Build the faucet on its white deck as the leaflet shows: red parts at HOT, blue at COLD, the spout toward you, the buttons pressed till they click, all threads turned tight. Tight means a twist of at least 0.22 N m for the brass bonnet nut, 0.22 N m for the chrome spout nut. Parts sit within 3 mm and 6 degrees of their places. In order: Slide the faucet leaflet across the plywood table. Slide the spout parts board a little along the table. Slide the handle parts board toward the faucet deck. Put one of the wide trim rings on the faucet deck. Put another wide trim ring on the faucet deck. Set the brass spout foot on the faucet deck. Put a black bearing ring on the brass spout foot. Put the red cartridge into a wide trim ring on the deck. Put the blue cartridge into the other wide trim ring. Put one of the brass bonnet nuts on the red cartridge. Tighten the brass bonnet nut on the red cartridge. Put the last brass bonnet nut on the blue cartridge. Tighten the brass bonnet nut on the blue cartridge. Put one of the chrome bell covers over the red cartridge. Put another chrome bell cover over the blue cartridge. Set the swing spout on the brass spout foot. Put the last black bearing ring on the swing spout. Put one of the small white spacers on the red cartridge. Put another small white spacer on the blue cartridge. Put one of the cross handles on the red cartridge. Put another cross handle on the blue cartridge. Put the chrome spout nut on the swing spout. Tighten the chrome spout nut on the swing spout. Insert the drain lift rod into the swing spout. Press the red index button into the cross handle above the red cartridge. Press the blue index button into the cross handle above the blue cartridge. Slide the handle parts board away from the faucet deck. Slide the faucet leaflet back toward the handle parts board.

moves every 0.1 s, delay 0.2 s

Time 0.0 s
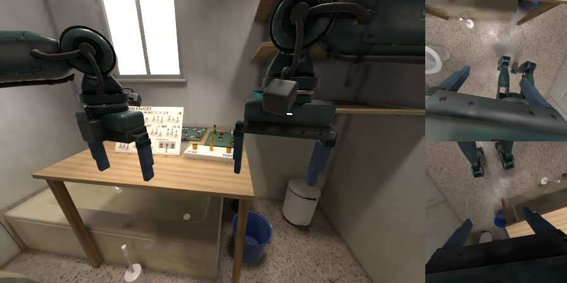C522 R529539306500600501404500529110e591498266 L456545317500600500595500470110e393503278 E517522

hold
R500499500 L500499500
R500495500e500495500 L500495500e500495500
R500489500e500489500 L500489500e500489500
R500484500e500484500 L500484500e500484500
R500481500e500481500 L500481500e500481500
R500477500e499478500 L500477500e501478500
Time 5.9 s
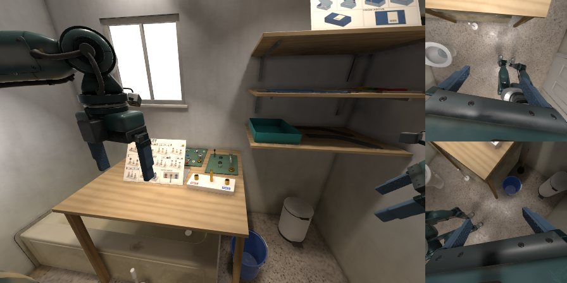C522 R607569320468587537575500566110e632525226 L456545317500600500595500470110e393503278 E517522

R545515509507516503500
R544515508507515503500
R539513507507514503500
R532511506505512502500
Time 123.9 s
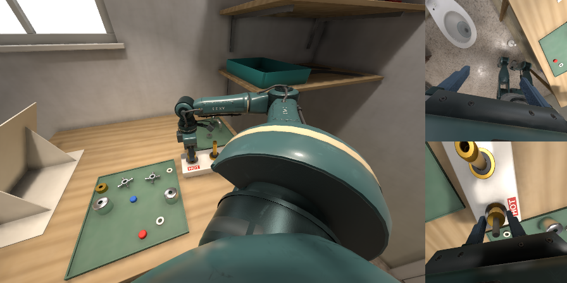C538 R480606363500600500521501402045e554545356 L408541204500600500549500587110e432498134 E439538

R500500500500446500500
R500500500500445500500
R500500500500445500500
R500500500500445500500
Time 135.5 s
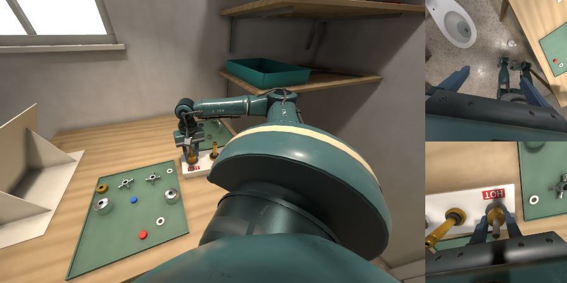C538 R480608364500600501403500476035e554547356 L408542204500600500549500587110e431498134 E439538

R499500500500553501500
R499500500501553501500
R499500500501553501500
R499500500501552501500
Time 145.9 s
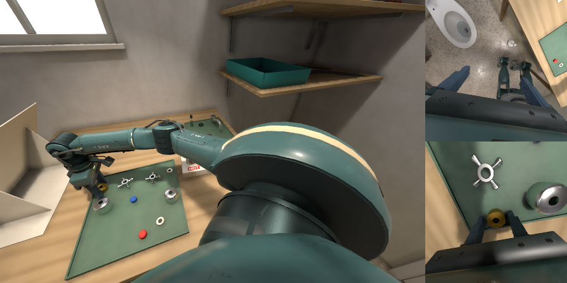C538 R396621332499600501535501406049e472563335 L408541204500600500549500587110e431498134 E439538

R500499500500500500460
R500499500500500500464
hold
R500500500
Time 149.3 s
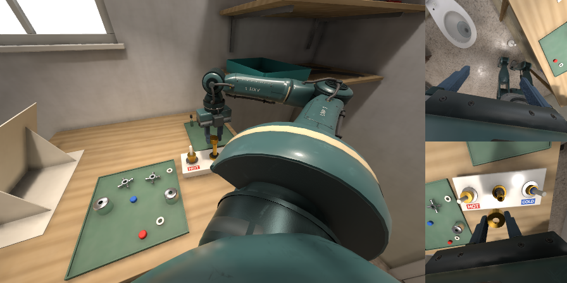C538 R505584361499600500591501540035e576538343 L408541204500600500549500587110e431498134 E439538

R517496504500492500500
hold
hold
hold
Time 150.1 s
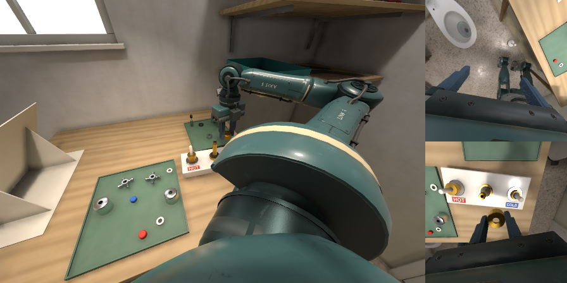C538 R516582364499600500584500554035e584536334 L408541204500600500549500587110e431498134 E439538

B476474520
B472470523
B471468525
B471469525
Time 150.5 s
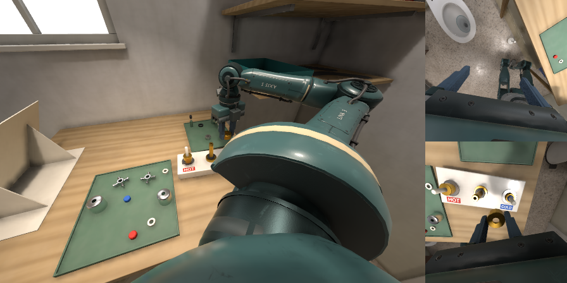C538 R516582364499600500584500554035e583536333 L408541204500600500549500587110e428498134 E439538

B474473522
B479478518
B486484513
B493492506
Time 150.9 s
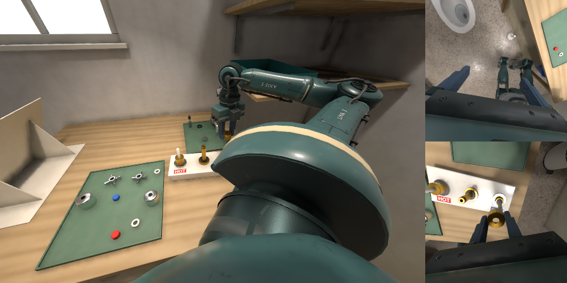C538 R515582364499600500584500554035e583536333 L408541204500600500549500587110e429498134 E439538

hold
hold
hold
hold
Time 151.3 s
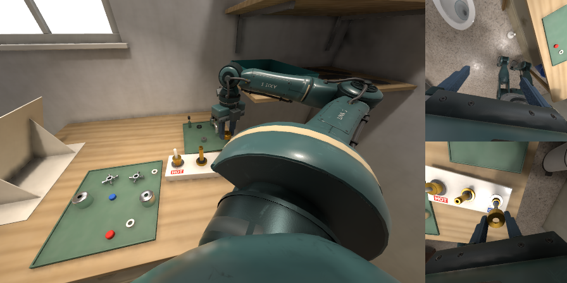C538 R516582364499600500584500554035e584536334 L408541204500600500549500587110e432498134 E439538

hold
hold
R501508500
R501516500
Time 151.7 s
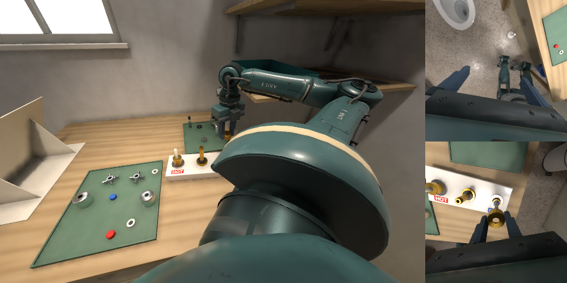C538 R516582364499600500584500554035e584536334 L408541204500600500549500587110e431498134 E439538

R501519499
R501517499
R501510500
hold
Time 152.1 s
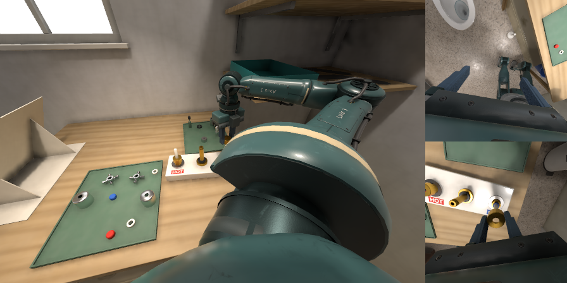C538 R516588364500600500584500554035e585535334 L408541204500600500549500587110e431498134 E439538

hold
hold
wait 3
R500510499
R500519498
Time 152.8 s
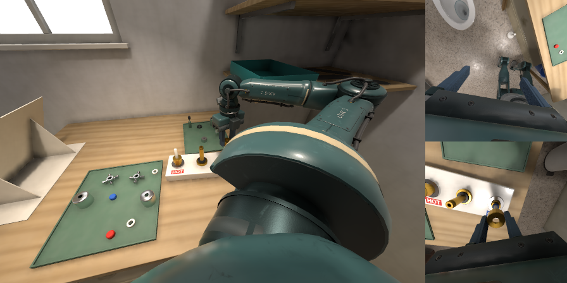C538 R516590364499600500584500554035e585535333 L408541204500600500549500587110e431498134 E439538

R500518499
R500511500
R500505500
hold
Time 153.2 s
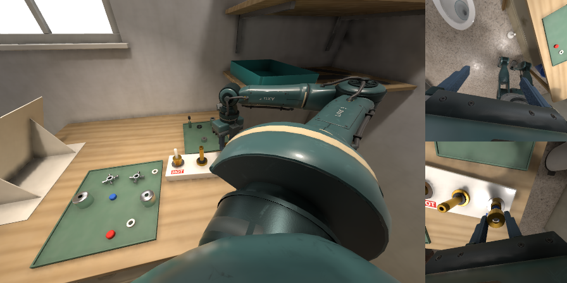C538 R516596364499600500584500554035e585535333 L408541204500600500549500587110e431498134 E439538

hold
R500500500500479500500e499504501
R499500500500458500500
R500500500500450500500
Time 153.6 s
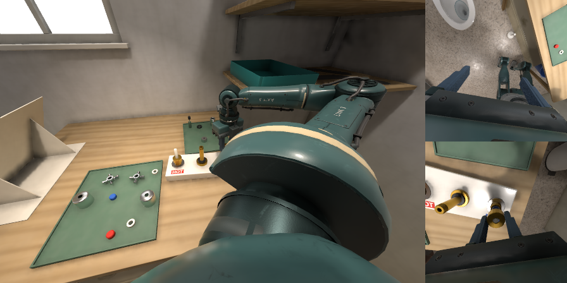C538 R516597364500600500582500557035e585535333 L408541204500600500549500587110e431498134 E439538

R500500500500450500500
R500500500500450500500e500502500
R500500500500450500500
R500499500500450500500
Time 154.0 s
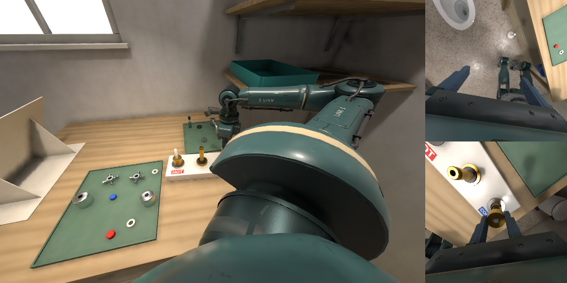C538 R516597364500600501522500598035e585535333 L408541204500600500549500587110e431498134 E439538

R500499500500450500500e500502500
R500500500500450500500
R500500500500450500500
R500500500500449500500
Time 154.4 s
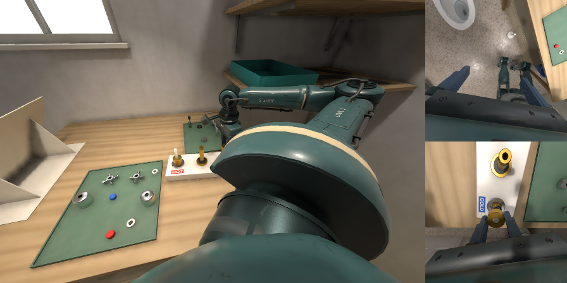C538 R516597364499600501449499586035e585535333 L408541204500600500549500587110e431498134 E439538

R500500500500449499500e500503501
R500500500500450499500
R500500500499450500500
R500500500499450500500
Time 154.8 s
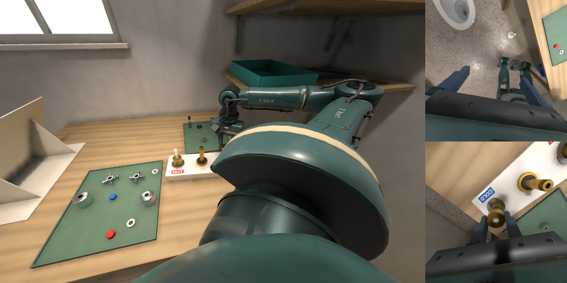C538 R516597364500600501404499527035e585536333 L408541204500600500549500587110e431498134 E439538

R500499500500450500500e500502500
R500500500500450500500
R500501500500452500500
R500508500500467500500
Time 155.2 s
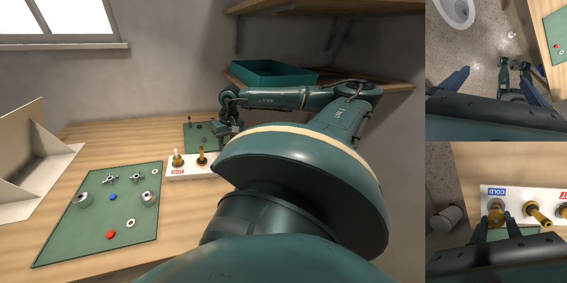C538 R516597364500600500411500454035e585536334 L408541204500600500549500587110e431498134 E439538

R500516500500483500500
R500519500500490500500e499503502
R500518500500492500500
R500512500500495500500
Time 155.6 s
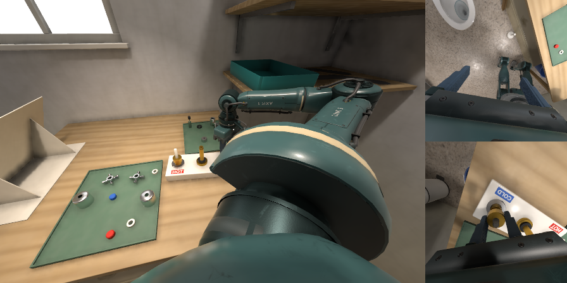C538 R516602364500600500439500421035e584536334 L408541204500600500549500587110e431498134 E439538

R500507500
hold
R500501499500504500500
R500501499500523500500
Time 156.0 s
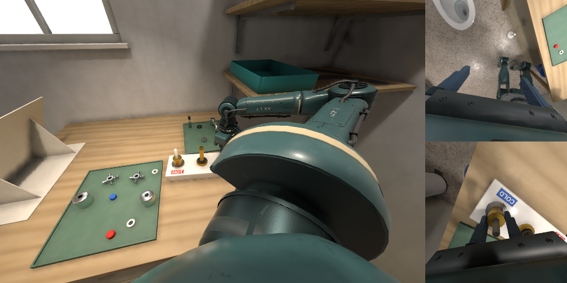C538 R516607364500600500444500417035e584537335 L408541204500600500549500587110e431498134 E439538

R500501500500543500500
R500501500500553500500e502501499
R500501500500555500500
R500501500500556500500
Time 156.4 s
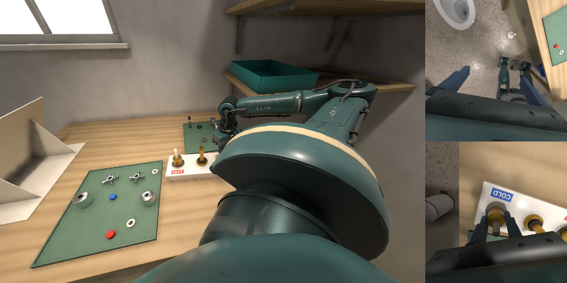C538 R516607364500600500415500448035e584536335 L408541204500600500549500587110e431498134 E439538

R500501500501556500500e500502500
R500500500501555500500
R500500500500555500500
R500500500500555500500e500501500
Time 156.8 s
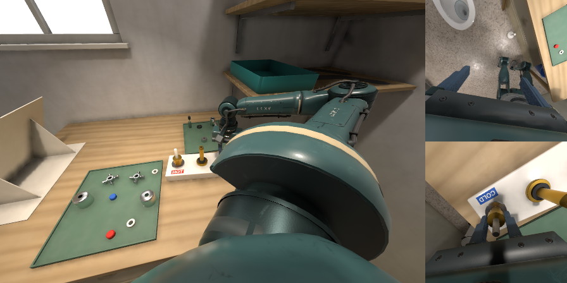C538 R516607364500600500404500528035e584537335 L408541204500600500549500587110e431498134 E439538

R500500500501555500500
R500500500501555500500
R500500500500555500500e500501500
R500500500500554500500
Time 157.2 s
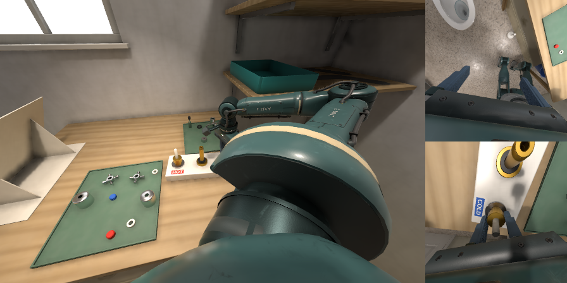C538 R516607364499600500455500589035e584537335 L408541204500600500549500587110e431498134 E439538

R500500500501554500500
R500500500501555500500e501501499
R500500500501555500500
R500500500501555499500
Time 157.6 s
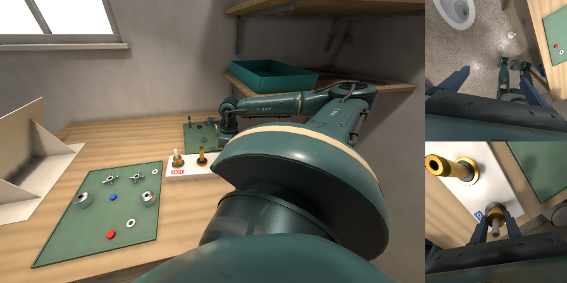C538 R516607364499600500535500594035e584537335 L408541204500600500549500587110e431498134 E439538

R500500500500555499500e498501502
R500500500501554499500
R500500500501554499500
R500500500500555499500e500502501
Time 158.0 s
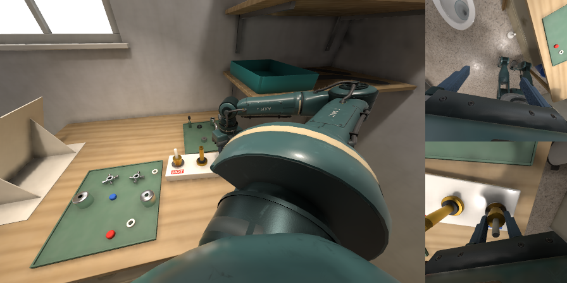C538 R516607364499600500592501538035e584537335 L408541204500600500549500587110e431498134 E439538

R500500500500555499500
R500500500500555499500
R500500500500555499500e501501500
R500500500500554499500
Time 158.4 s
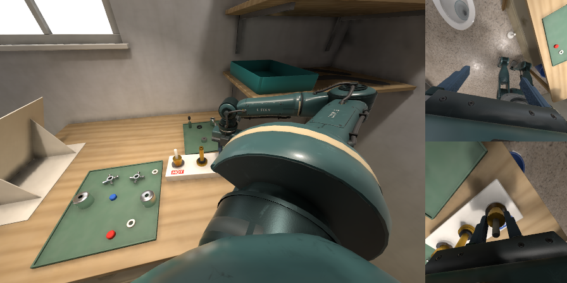C538 R516607364499600501591501459035e584538335 L408541204500600500549500587110e431498134 E439538

R500500500500554499500
R500500500500555499500e500500501
R500500500500552499500
R500500500500532499500
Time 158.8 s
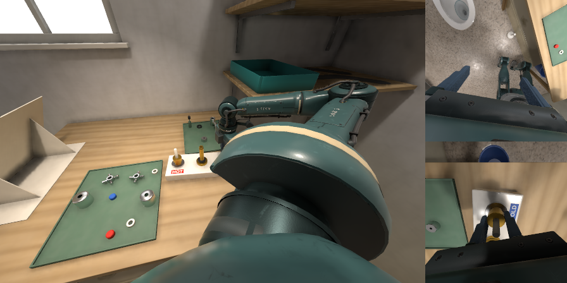C538 R516607364500600501532501405035e584537335 L408540204500600500549500587110e431498134 E439538

R500499499500511500500
hold
hold
R500500499500500500510
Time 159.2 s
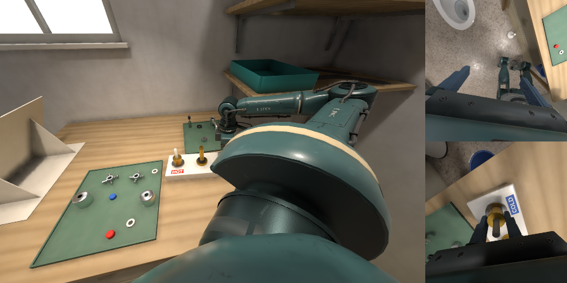C538 R516607364500600501494501400035e584537335 L408540204500600500549500587110e431498134 E439538

hold
R500500500
hold
R500500500500496500500
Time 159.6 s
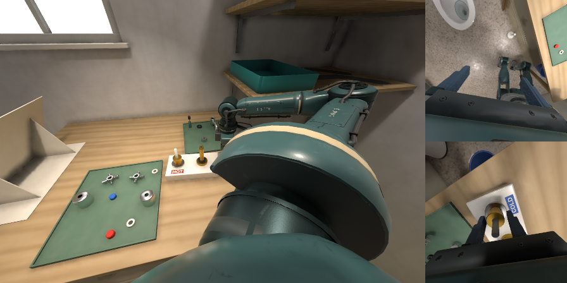C538 R516607364500600501494501400045e584537335 L408541204500600500549500587110e431498134 E439538

R500500500500477500500
R500500500500457500500e500502500
R500500500500448500500
R500500500500446500500
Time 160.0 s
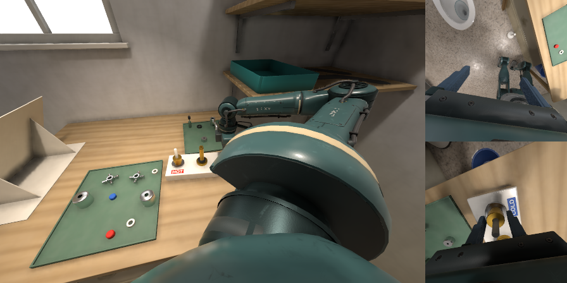C538 R516607364500600501517501401045e584537335 L408541204500600500549500587110e431498134 E439538

R500500500499445500500e499501501
R500499500499445500500
R500500500500445500500
R500500500500445500500e500500500
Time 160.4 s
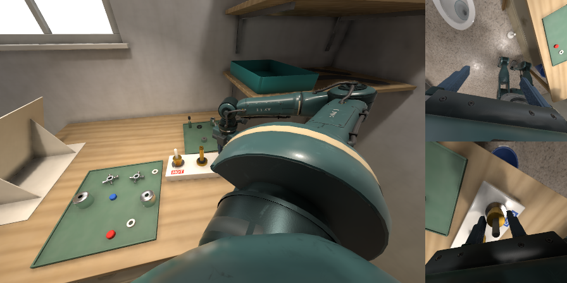C538 R516607364500600500583500445045e584538335 L408541204500600500549500587110e431498134 E439538

R500500500500445500500
R500500500500445500500
R500500500500445500500e500501500
R500500500500446500500
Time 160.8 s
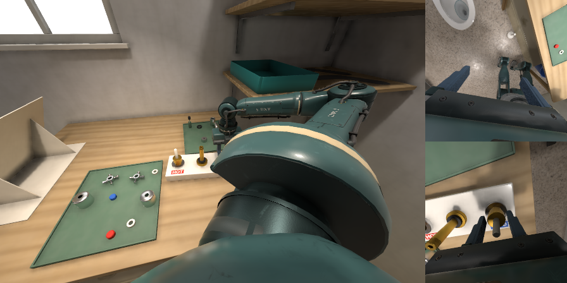C538 R516607364500600500597500524045e584537335 L408541204500600500549500587110e431498134 E439538

R500500501500446500500
R500500500500445500500e501501499
R500500500499445500500
R500500500499445500500
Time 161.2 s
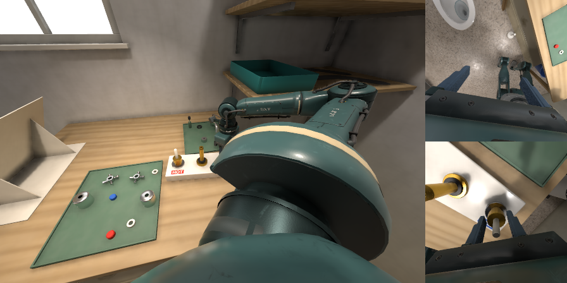C538 R516607364500600501549499587045e584537335 L408541204500600500549500587110e431498134 E439538

R500500500500445500500
R500500500500445500500e502501499
R500500500500445500500
R500500501500446500500
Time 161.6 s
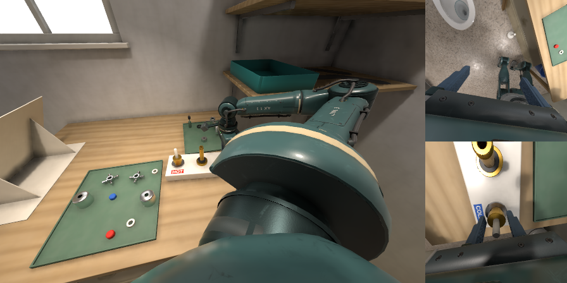C538 R516607364500600501469499595045e584536335 L408541204500600500549500587110e431498134 E439538

R500500500500446500500e500501500
R500500500500445500500
R500500500499445500500
R500500500499445500500e500501500
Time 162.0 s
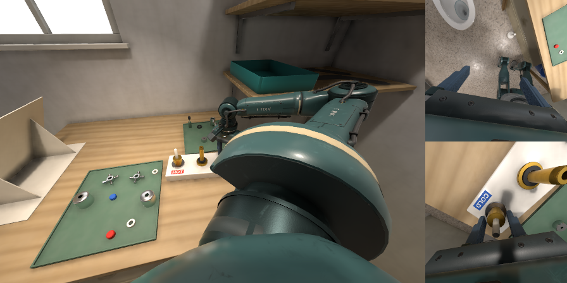C538 R516607364500600501409499542045e584537335 L408541204500600500549500587110e431498134 E439538

R499500500500445500500
R500500500500445500500
R500500500500445500500e500499500
R500500500500449500500
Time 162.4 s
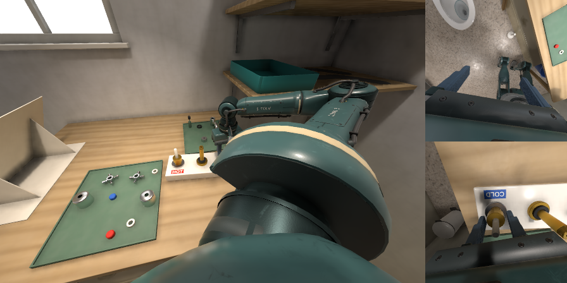C538 R516607364500600500408500462045e584536335 L408541204500600500549500587110e431498134 E439538

R500500500500468500500
hold
hold
hold
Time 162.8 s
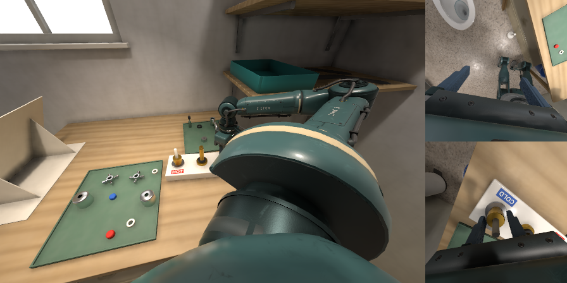C538 R516607364499600500445500417045e584536335 L408541204500600500549500587110e431498134 E439538

R500500500500500500460
R500500500500500500460
R500500500500500500460
R500500499
R500500499500512500500
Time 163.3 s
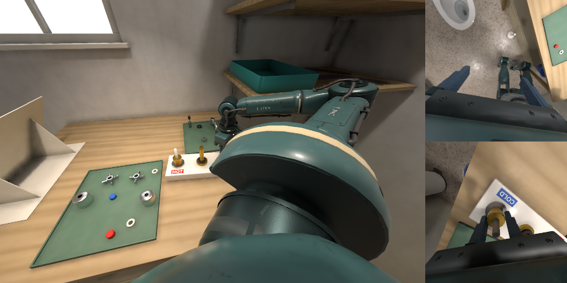C538 R516607364499600500445500417036e584536335 L408541204500600500549500587110e431498134 E439538

R500500499500534500500e502503499
R500500499500550500500
R500500499500555500500
R500500499500556500500
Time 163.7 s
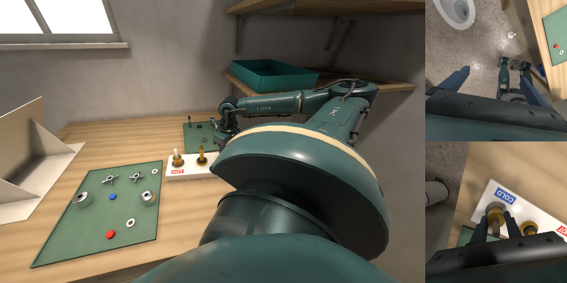C538 R516607364499600500428500431035e584536335 L408541204500600500549500587110e431498134 E439538

R500500499500556500500e500502500
R500500499500555500500
R500500499500555500500
R500500499500556500500e500502500
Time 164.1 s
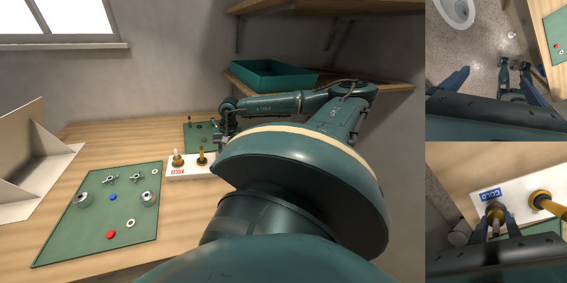C538 R516607364499600500400499506035e584536335 L408541204500600500549500587110e431498134 E439538

R500500499500556500500
R499500499500555500500
R499500499500555500500e500500500
R499500499500555500500
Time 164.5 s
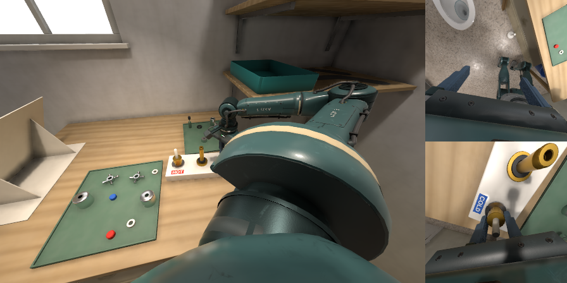C538 R516607364499600500437499578035e584537335 L408541204500600500549500587110e431498134 E439538

R499500500500555500500e499502501
R499500500500555500500
R499500500500555500500
R499500500500555500500e500501500
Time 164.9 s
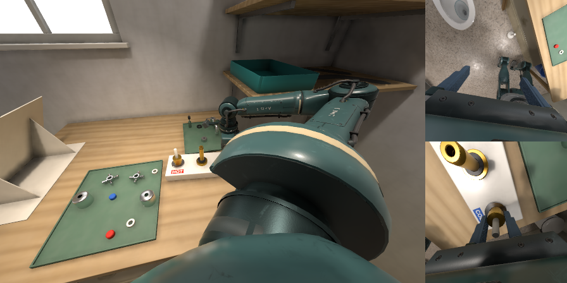C538 R516607364499600500515500599035e584537335 L408541204500600500549500587110e431498134 E439538

R499500500500555500500
R499500500500555500500e499503501
R500500500500555500500
R500500500500555500500
